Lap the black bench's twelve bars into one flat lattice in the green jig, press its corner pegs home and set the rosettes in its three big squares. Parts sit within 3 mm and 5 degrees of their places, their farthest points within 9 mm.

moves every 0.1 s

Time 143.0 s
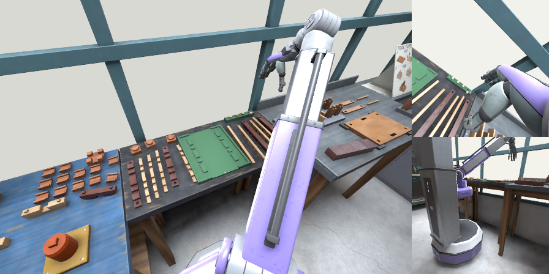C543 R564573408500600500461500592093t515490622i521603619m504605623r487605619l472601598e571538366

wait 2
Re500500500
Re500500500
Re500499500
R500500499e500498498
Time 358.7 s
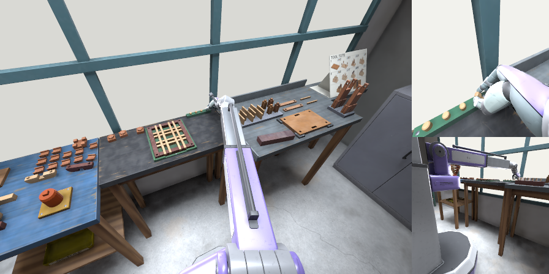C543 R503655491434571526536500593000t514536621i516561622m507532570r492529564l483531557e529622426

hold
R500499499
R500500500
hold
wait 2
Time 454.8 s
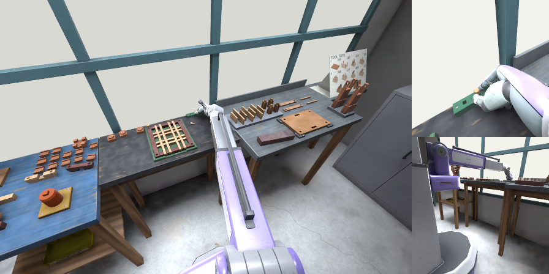C543 R485658482428564528536499593000t517541622i515569623m507533574r492529568l482531561e516628416

Rt500494500i500505500m500500501
Rt499485500i500511500m500502504r500500503l500500502
Rt498480500i500514500m500503506
Ri500508500m499502509l501500506
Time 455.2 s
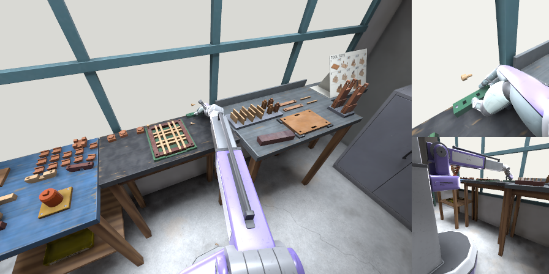C543 R485658482428564528536499593013t516529622i515578623m507535577r492529570l482530562e516628416

R500498499t499492500i500502500r499502507l500502507
Rt500498500i500497500m500501504l500502507
Ri500497500m500501503r499501503l500502504
Ri500496500r500501502l500501502
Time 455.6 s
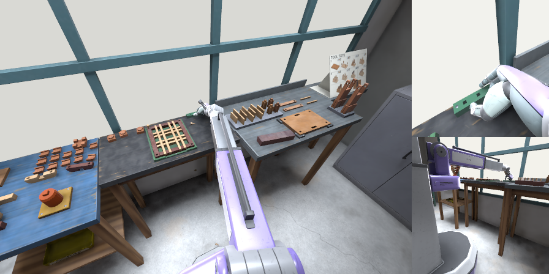C543 R485658482428564528536499593022t515521622i515580623m506536584r491531577l482532569e516628416

Rr500500501l500500502
Ri500497500m500500502
Ri500497500
Ri500497500
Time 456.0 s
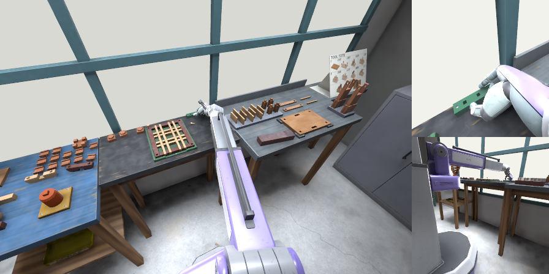C543 R485658482428564528536499593020t515521622i515576623m506536586r491531579l482532571e516628416

hold
hold
hold
hold
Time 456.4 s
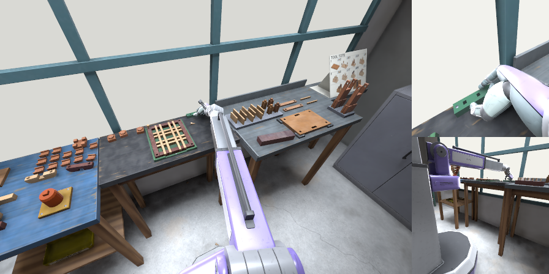C543 R485658482428564528536499593019t515521622i515574623m506536587r491531579l482532571e516628416

hold
hold
hold
hold
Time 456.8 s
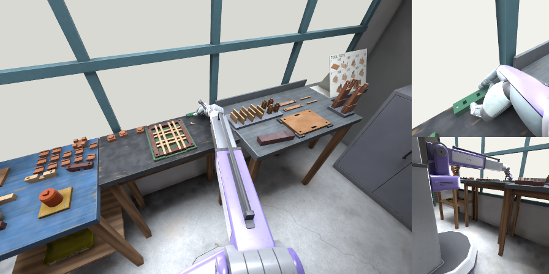C543 R485658482428564528536499593019t515521622i515574623m506536587r491531579l482532571e516628416

hold
hold
hold
hold
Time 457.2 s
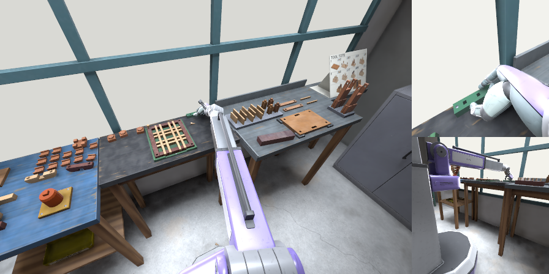C543 R485658482428564528536499593019t515521622i515574623m506536587r491531579l482532571e516628416

hold
R501488499
R498478498500500499500
R485472490499502495500
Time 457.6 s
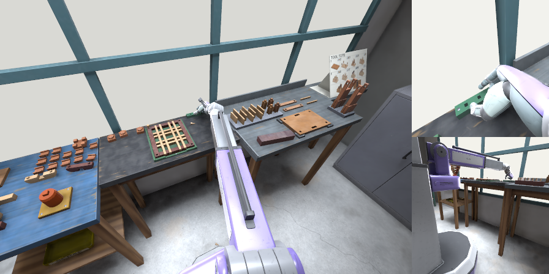C543 R485654481429564528536499593019t515521622i515574623m506536587r491531579l482532571e516624415

R468475480497504489500
R453482472496506484500
R446491468496508482500
R442496466497509481500
